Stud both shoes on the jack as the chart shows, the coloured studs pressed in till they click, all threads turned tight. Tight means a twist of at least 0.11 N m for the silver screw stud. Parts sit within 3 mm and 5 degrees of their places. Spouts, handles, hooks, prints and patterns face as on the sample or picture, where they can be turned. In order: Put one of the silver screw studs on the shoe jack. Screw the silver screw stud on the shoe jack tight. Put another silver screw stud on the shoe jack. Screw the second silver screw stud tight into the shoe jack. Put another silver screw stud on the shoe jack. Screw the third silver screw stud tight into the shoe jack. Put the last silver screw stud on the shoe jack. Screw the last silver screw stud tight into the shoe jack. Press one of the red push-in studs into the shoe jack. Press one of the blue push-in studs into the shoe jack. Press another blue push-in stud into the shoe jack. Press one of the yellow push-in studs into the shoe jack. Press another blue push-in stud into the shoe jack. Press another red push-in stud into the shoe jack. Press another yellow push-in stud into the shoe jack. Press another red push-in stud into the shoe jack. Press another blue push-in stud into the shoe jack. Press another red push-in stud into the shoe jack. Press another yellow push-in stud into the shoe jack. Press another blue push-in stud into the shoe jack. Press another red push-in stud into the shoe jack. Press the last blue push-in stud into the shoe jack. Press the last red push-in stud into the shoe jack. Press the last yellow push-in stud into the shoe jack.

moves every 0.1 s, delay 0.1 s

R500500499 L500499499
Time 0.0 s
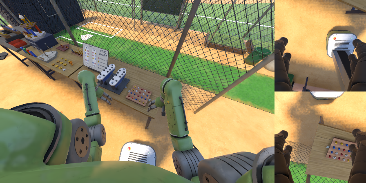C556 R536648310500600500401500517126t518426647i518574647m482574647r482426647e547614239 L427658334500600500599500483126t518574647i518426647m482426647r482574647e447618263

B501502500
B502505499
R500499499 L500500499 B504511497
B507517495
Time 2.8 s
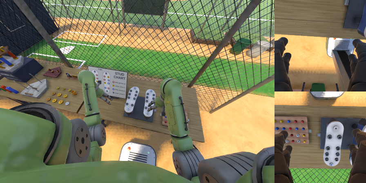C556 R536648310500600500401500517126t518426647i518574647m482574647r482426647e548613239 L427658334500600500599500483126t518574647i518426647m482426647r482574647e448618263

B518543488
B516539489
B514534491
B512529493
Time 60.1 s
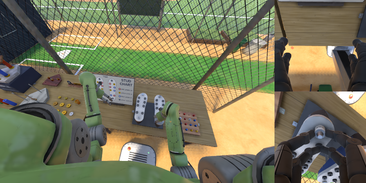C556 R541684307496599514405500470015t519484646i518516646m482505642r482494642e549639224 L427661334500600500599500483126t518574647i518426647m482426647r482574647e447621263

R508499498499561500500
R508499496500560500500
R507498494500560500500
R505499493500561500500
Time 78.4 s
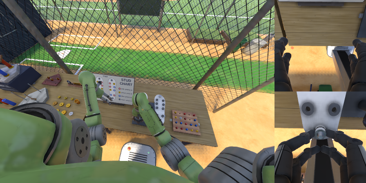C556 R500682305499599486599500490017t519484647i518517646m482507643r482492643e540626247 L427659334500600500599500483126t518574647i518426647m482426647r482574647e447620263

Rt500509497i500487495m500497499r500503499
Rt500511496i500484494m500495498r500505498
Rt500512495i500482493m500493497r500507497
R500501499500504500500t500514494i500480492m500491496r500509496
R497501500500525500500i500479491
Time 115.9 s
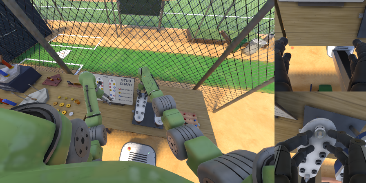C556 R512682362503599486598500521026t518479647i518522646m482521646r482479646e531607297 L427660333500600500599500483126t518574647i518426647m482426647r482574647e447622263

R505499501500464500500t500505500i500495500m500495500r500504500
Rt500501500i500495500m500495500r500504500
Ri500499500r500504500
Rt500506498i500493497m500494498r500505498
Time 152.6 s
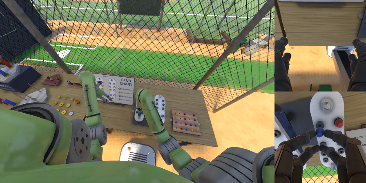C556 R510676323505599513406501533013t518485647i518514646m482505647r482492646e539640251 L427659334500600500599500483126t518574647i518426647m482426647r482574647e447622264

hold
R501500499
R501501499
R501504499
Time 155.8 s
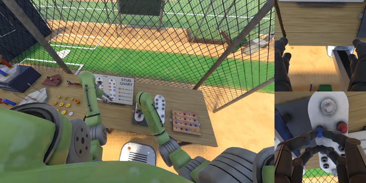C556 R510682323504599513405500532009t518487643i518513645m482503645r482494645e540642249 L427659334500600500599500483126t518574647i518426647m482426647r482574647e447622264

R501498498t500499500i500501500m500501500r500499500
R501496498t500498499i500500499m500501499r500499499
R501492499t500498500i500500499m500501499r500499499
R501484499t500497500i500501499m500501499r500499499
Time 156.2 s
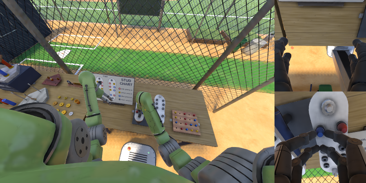C556 R510681323505599513405500533013t518485643i518515645m482506646r482491646e540642249 L427659334500600500599500483126t518574647i518426647m482426647r482574647e447622264

R504477498t500498501i500502500m500504500r500496500
R517474497t500497502i500503501m500510501r500490501
R531476496t500497502i500504501m500513501r500490501
R545485494t500498502i500503501
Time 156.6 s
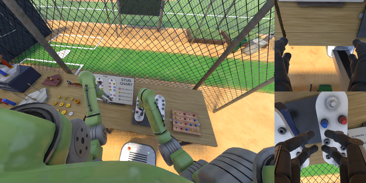C556 R517670322504599513405500532020t518481645i518517645m482514646r482484646e542639249 L427659334500600500599500483126t518574647i518426647m482426647r482574647e447622264

R554494492i500503501
R557499491t500499501m500503500
R557500492
R558501492r500499500
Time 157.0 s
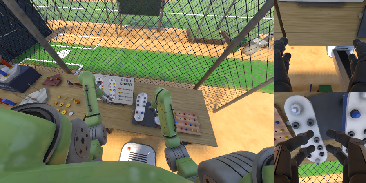C556 R540668320504599513405499532024t518480646i518520646m482520646r482480646e547639242 L427659334500600500599500483126t518574647i518426647m482426647r482574647e447622264

R557502492
R556504492
R557507492
R556512492
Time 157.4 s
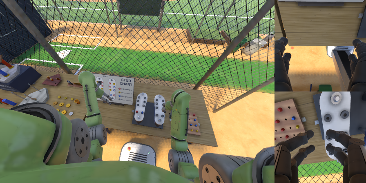C556 R564670317504599513405499532024t518480646i518520646m482520647r482480646e550639239 L427659334500600500599500483126t518574647i518426647m482426647r482574647e447622264

R555516492
R554520492
R552524493
R550528493
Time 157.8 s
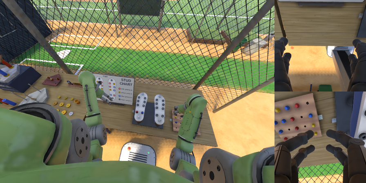C556 R584677314504599513405499532024t518480646i518520646m482520647r482480646e551641240 L427659334500600500599500483126t518574647i518426647m482426647r482574647e447622264

R549530493
R548531493
R547532494
R547532494
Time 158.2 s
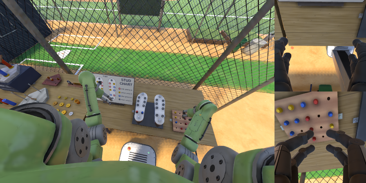C556 R607692311504599513405499532024t518480646i518520646m482520647r482480646e557643244 L427659334500600500599500483126t518574647i518426647m482426647r482574647e447622264

R546533494
R539536494
R529537495
R517533497
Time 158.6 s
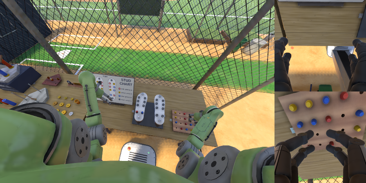C556 R622705309503599513405499532024t518480646i518520646m482520647r482480646e563643247 L427659334500600500599500483126t518574647i518426647m482426647r482574647e447622264

R508525499
R502514500
hold
hold
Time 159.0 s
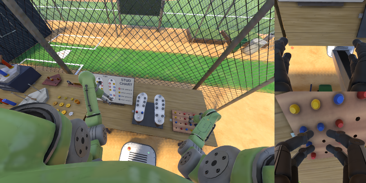C556 R625714309504599513405500532024t518480646i518520646m482520647r482480646e566643249 L427659334500600500599500483126t518574647i518426647m482426647r482574647e447622264

hold
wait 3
R499500500
hold
hold
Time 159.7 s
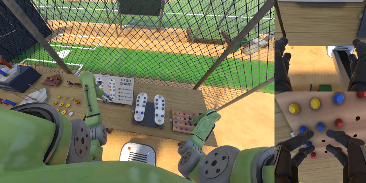C556 R625714309505599513405500532024t518480646i518520646m482520647r482480646e566643249 L427659334500600500599500483126t518574647i518426647m482426647r482574647e447622264

R500499499
hold
R500503499
R499510499
R499514498
R499514498
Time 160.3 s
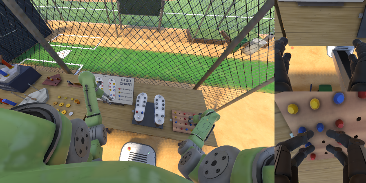C556 R625717309504599513405500532024t518480646i518520646m482520647r482480646e566643249 L427659334500600500599500483126t518574647i518426647m482426647r482574647e447622264

R500509499
hold
R500500499
Rt500502500i500498500m500497500r500502500
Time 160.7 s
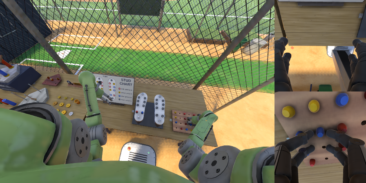C556 R625720309504599513405500532024t518480646i518520646m482520647r482480646e567643249 L427659334500600500599500483126t518574647i518426647m482426647r482574647e447622264

Rt500504500i500496500m500495500r500504500
Ri500496500r500504500
Rt500504500i500496500m500495500r500504500
Rt500504500i500496500m500495500r500504500
Rt500504500i500496500m500495500r500504500
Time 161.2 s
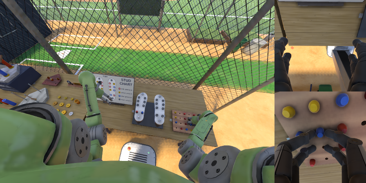C556 R625720309505599513405500532016t518484646i518516646m482516647r482483646e567643249 L427659334500600500599500483126t518574647i518426647m482426647r482574647e447622264

Rt500499500i500501500m500495500r500504500
Rm500495500r500504500
Rm500495500r500504500
Rm500495500r500505500
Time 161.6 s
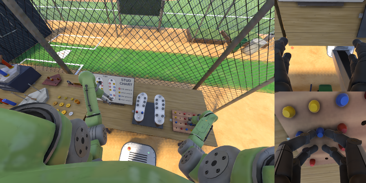C556 R625720309505599513405500532016t518484647i518516647m482510647r482488646e567643249 L427659334500600500599500483126t518574647i518426647m482426647r482574647e447622264

Rm500496500r500505500
Rr500505500
Rt500501500i500498499m500497499r500502499
Rt500505499i500493498m500493497r500506497
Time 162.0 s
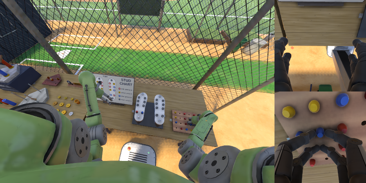C556 R625720309504599513405500532016t518484646i518517647m482506647r482492647e567643249 L427659334500600500599500483126t518574647i518426647m482426647r482574647e447622264

Rt500505500i500495500m500498499r500504499
Rt500501500i500499500m500497499r500502499
Rt500503498i500495498m500493497r500506497
hold
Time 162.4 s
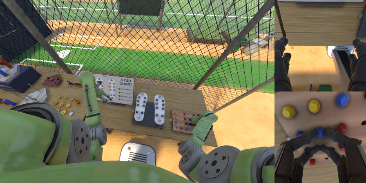C556 R625720309505599513405500532013t518485646i518515646m482505647r482493646e567643249 L427659334500600500599500483126t518574647i518426647m482426647r482574647e447622264

Rt500504499i500494498m500491497r500508498
Rm500492497
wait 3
R499491499
R499482500
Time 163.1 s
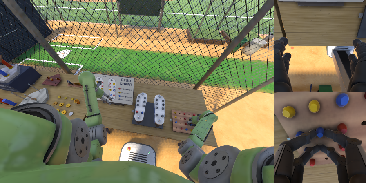C556 R625720309504599513405500532013t518486647i518515646m482505647r482493647e566643249 L427659334500600500599500483126t518574647i518426647m482426647r482574647e447622264

R496470500
R491462501
R481457504
R471458508
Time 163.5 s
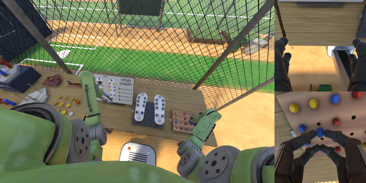C556 R623709309505599513405500532013t518486647i518515646m482505647r482493647e564643248 L427659334500600500599500483126t518574647i518426647m482426647r482574647e447622264

R462462510
R457467511
R455469511
R455469511
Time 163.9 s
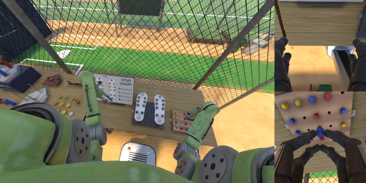C556 R609693313505599513405501533013t518486647i518515646m482505647r482493647e558643245 L427659334500600500599500483126t518574647i518426647m482426647r482574647e447622264

R454469511
R454470512
R453473512
R452476512
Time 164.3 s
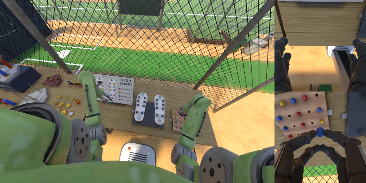C556 R587678319505599513405501533013t518486647i518515646m482505647r482493647e553641244 L427659334500600500599500483126t518574647i518426647m482426647r482574647e447622264

R450480513
R448484513
R447488513
R447491513
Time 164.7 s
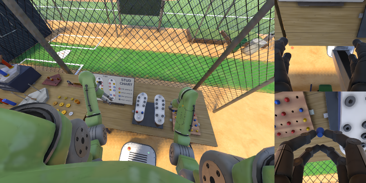C556 R569671324505599513405501533013t518486647i518515646m482505647r482493647e551639246 L427659334500600500599500483126t518574647i518426647m482426647r482574647e447622264

R447495514
R447498514
R447499513
R447499513
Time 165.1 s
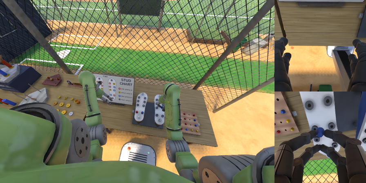C556 R546669330505599513405501533013t518486647i518515646m482505647r482493647e547638252 L427659334500600500599500483126t518574647i518426647m482426647r482574647e447622264

R447499513
R447500513
R447500513
R448500513
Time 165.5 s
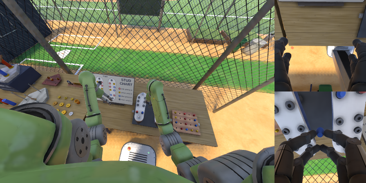C556 R520669336505599513405501533013t518486647i518515646m482505647r482493647e538636262 L427659334500600500599500483126t518574647i518426647m482426647r482574647e447622264

R453504512
R461510510
R476517506
R490519502
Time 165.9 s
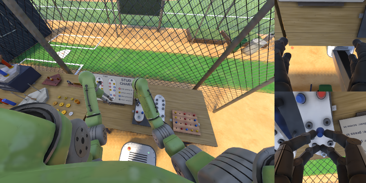C556 R502672341505599513405501533013t518486647i518515646m482505647r482493647e531635268 L427659334500600500599500483126t518574647i518426647m482426647r482574647e447622264

R499512500
R501504499
hold
hold
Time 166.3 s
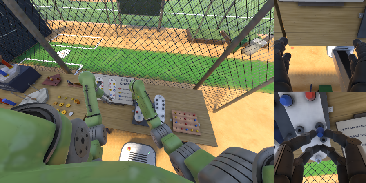C556 R500677342505599513405500532013t518486647i518515646m482505647r482493647e531636267 L427659334500600500599500483126t518574647i518426647m482426647r482574647e447622264

R501499499
hold
R501501499
R502504499
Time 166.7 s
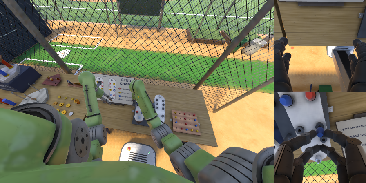C556 R500677342505599513405500532013t518486647i518515646m482505647r482493647e531636267 L427659334500600500599500483126t518574647i518426647m482426647r482574647e447622264

R502506499
R502506499
R501506499
R501506499
